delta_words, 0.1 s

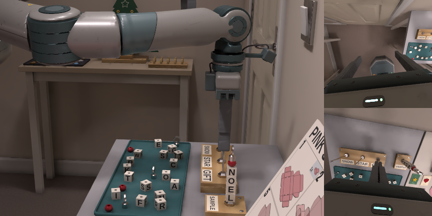R 136 368 931, 0 100 0, -9 0 -100, 2. L 80 154 1449, 0 100 0, 9 0 -100, 128. Camera 468, 0 29 96, 100 0 0

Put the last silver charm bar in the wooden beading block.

R down 1 open 24 L right 0 tipaway 0
